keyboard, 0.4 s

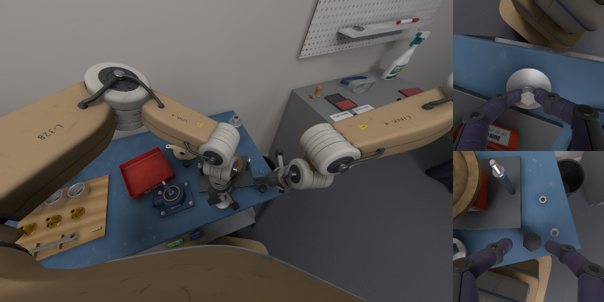R 143 511 243, -14 92 36, 99 12 8, 39, tips 0 -28 146, 0 28 146. L -16 559 199, 0 100 0, -83 0 -55, 10, tips 0 13 144, 0 -13 145. Base. Head 7 53. Camera 602, 0 80 60, 100 0 0

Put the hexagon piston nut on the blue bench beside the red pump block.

L> d1 f15 s1 i1 l1 x10
